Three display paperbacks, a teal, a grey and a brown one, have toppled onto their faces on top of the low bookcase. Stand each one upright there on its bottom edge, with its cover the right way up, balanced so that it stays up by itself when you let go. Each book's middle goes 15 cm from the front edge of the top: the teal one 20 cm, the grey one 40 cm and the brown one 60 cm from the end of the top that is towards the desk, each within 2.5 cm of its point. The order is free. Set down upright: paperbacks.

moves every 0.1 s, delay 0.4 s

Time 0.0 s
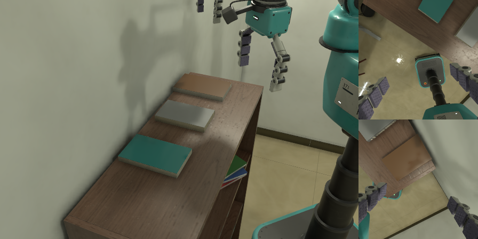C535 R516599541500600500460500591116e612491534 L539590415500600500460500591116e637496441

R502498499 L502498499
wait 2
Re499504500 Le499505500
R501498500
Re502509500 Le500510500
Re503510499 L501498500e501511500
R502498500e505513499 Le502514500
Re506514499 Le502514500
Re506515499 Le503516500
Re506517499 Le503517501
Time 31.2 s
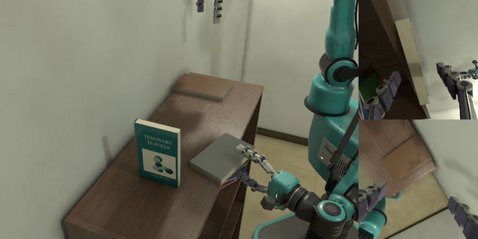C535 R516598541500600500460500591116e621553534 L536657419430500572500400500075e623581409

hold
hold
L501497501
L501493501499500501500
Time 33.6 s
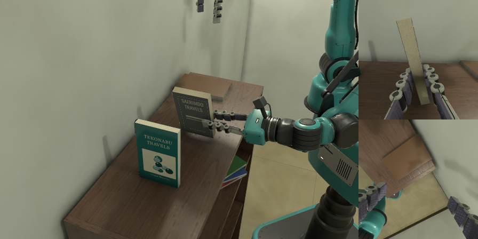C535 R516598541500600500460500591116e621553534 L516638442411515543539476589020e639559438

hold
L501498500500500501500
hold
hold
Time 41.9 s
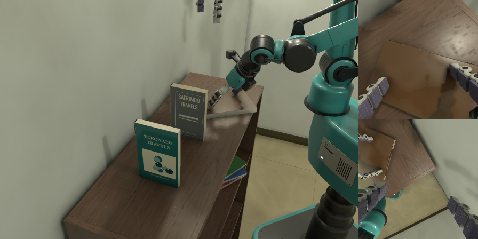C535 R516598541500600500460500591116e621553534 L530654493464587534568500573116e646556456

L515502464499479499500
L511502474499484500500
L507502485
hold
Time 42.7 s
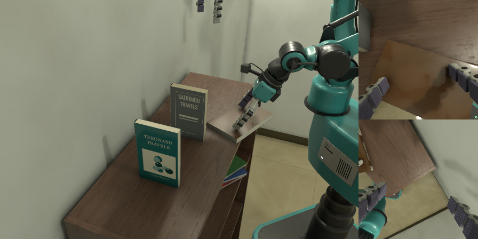C535 R516598541500600500460500591116e621553534 L540654470452587513525500597116e663552452

L508482489509499497500
L514475485516500495500
L520473480526500493500
L524476478532501491500
L524483480537501490500
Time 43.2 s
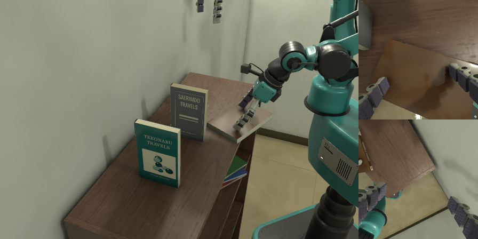C535 R516599541500600500460500591116e621553534 L540654469453587512524499597116e664552452

L522490485538501490500
L519497491539501489500
L517503495539501489500
L513510498539501488500
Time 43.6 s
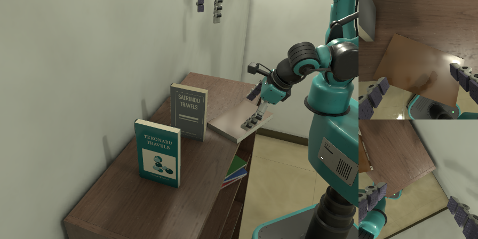C535 R516598541500600500460500591116e621553534 L545647464458586530523478595116e669552451

L510516500539501489500
L505520501539501488500
L501523501538501489500
L497524502535502489500
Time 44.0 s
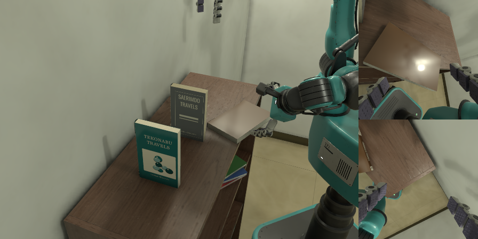C535 R516598541500600500460500591116e621553534 L553644460468564570518431571116e658553446

L495523503530502491500
L495517505522502493500
L497510505513501496500
L499504505506501498500
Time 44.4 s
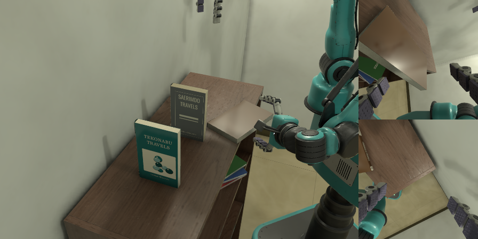C535 R516598541500600500460500591116e621553534 L555650460473528592508405532116e634563432

hold
L501499501
hold
hold
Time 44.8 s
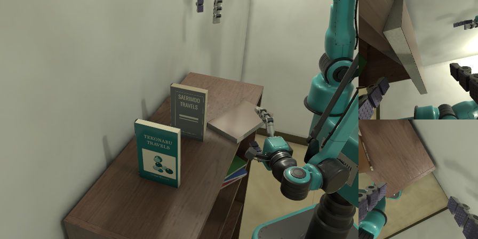C535 R516599541500600500460500591116e621553534 L552657461476501597501400501116e616579423

L501498500500500500460
L501498500500500500460
L501499500500500500460
hold
L501499500500500500460
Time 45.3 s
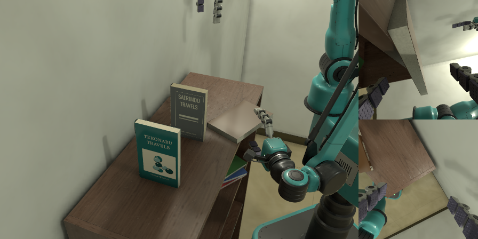C535 R516598541500600500460500591116e621553534 L552658461476500597500400500116e615580423

L501498500500500500460
L501498499500500500460
L502498499500500500460
L502499499500500500460
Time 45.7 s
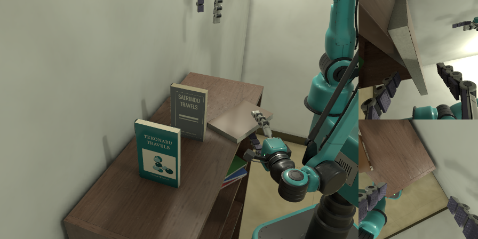C535 R516598541500600500460500591116e621553534 L552658462476500597500400500075e615580423

L502499500500500500464
hold
L501498500
L501496500500500501500
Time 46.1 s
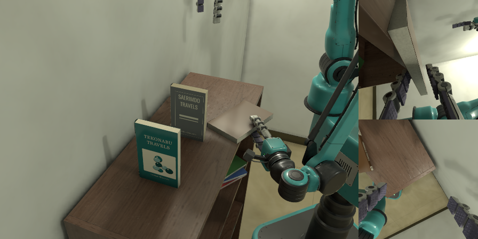C535 R516598541500600500460500591116e621553534 L552657461476500597500400500027e615580423

L500493501499500501500
L498486504496499504500
L496478508491498507500
L493472513485496511500
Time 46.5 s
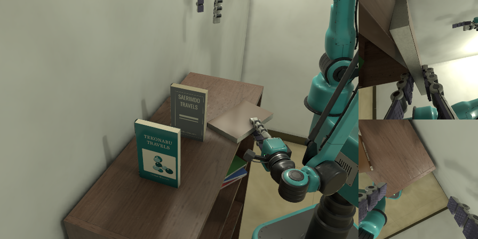C535 R516598541500600500460500591116e621553534 L552658461476500597500400500018e615580423

L490468518480495515500
L488467521476494518500
L487468522474494520500
L487470522474493520500
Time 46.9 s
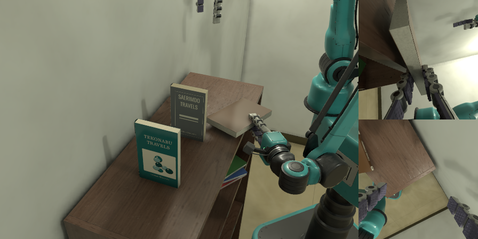C535 R516599541500600500460500591116e621553534 L551654463476504597503400505018e619576425

L487473522474493520500
L487476522474493520500
L487480522473493520500
L486484522473494520500
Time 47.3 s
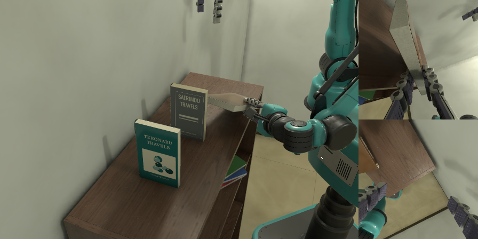C535 R516599541500600500460500591116e621553534 L546643470466528590521409537018e636561437

L486488522473494520500
L486492522474494521500
L486496522474494521500
L486499522474494520500
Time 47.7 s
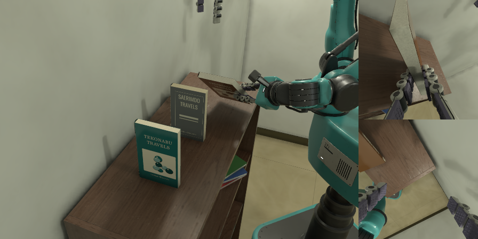C535 R516599541500600500460500591116e621553534 L542636477454545576533429562018e656553447

L486501521475494519500
L488501518478495517500
L492501514483497513500
L495500509489498509500
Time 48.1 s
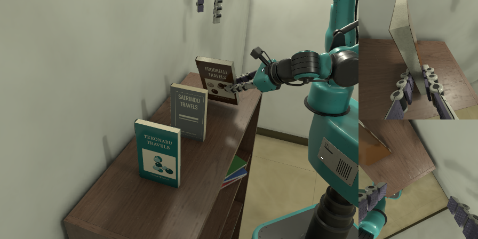C535 R516599541500600500460500591116e621553534 L535634485436555553541466585018e668552451

hold
hold
hold
hold
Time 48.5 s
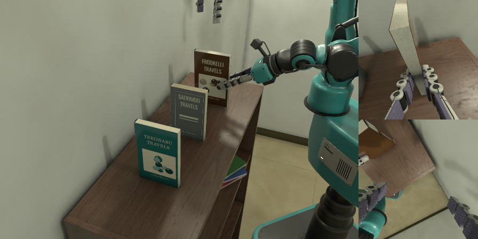C535 R516599541500600500460500591116e621553534 L531635491424555534539497592018e670552452

hold
L502500500
L502502500501500501500
L502504500
L501504499
L501504499
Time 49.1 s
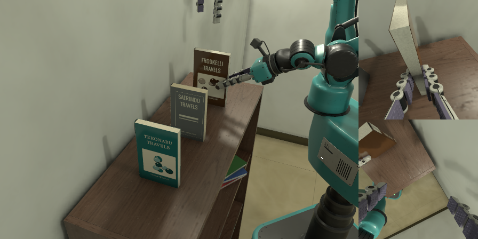C535 R516599541500600500460500591116e621553534 L530636492422554532538500592018e669552452

L502498499
hold
hold
hold
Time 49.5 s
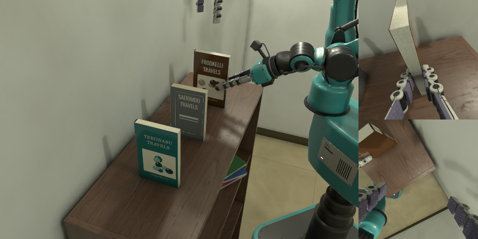C535 R516598541500600500460500591116e621553534 L530637492422553533538500592018e668552452

hold
hold
L501498499500500500540
L501498499500500500540
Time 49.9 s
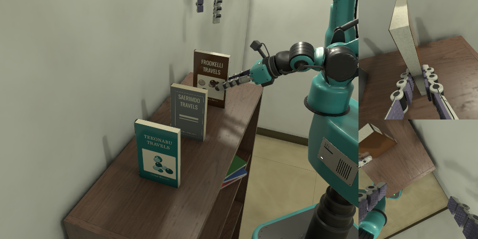C535 R516599541500600500460500591116e621553534 L530637492422553533539500592018e668552452

L501498499500500500540
L502498500500500500540
L502498500500500500540
L502499500500500500540
L502499499500500501540
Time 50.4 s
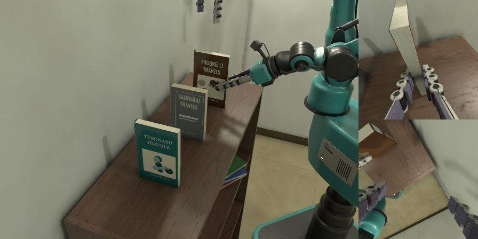C535 R516599541500600500460500591116e621553534 L530637492422553533539500592018e668552452

L501499499500500501521
L501498499
L501498499500500500500
hold
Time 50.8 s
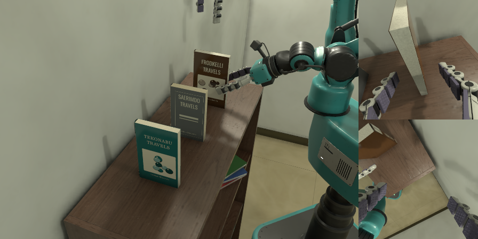C535 R516599541500600500460500591116e621553534 L530637492422554533539500592095e668552452

hold
L502498500
L506495498
L511491496
L521485491
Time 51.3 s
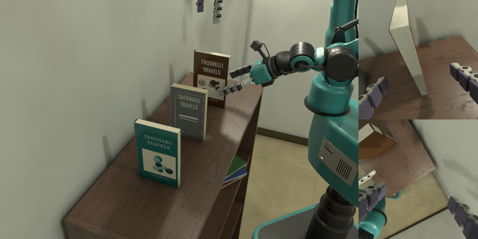C535 R516599541500600500460500591116e621553534 L530637492422553533539500592116e668552452

L530479487
L537475483
L540473482
L539473482
L537474484
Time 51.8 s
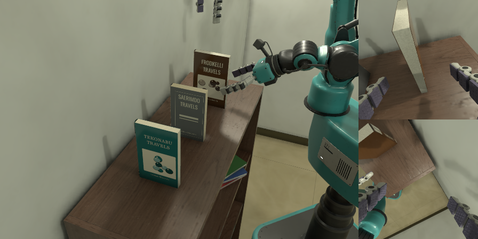C535 R516599541500600500460500591116e621553534 L532636492422553533539500592116e672552451

L530478487
L523484490
L513490494
hold
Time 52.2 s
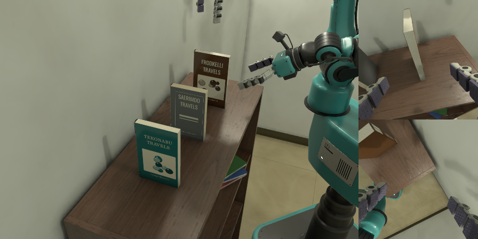C535 R516598541500600500460500591116e621553534 L546627486422553533539500592116e692554448

hold
hold
hold
hold
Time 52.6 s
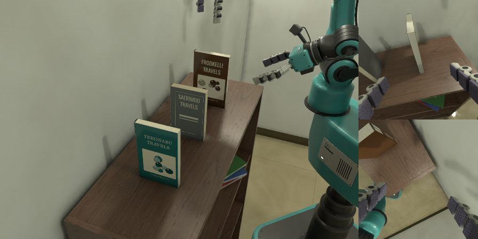C535 R516598541500600500460500591116e621553534 L555621482422553533539500592116e705558446

hold
hold
L502499500
hold
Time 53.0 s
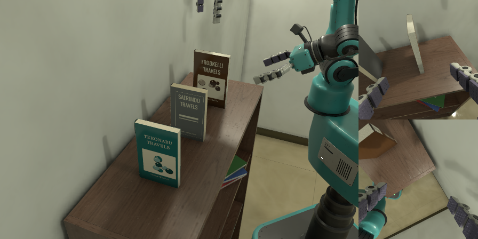C535 R516599541500600500460500591116e621553534 L555620482422553533539500592116e706558446

hold
hold
hold
hold
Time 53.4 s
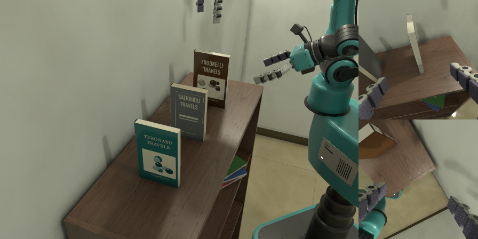C535 R516598541500600500460500591116e621553534 L555621482422553533539500592116e706558446

hold
hold
hold
hold
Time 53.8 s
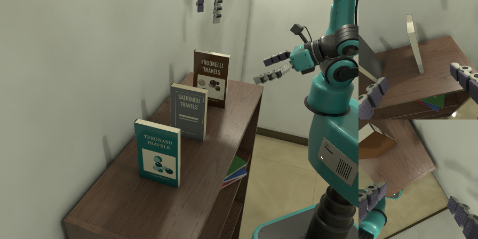C535 R516599541500600500460500591116e621553534 L555621482422553533539500592116e706558446

done
